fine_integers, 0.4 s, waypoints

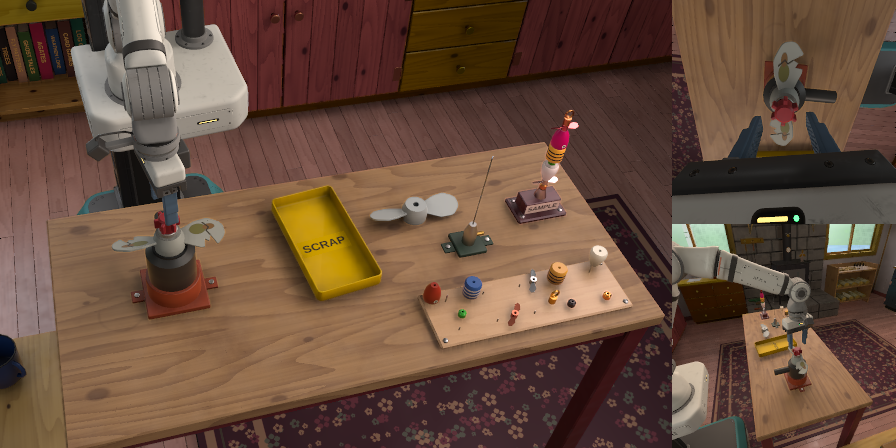R 599 -75 226, 0 1 -100, -99 -11 0, 54. Camera 1519 -212 1176, -61 30 -73, 36 93 7
59888,-7542,22585,-23331,20920,33,5357

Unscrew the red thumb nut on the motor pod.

59477,-7217,18525,-21315,22927,-83,5357
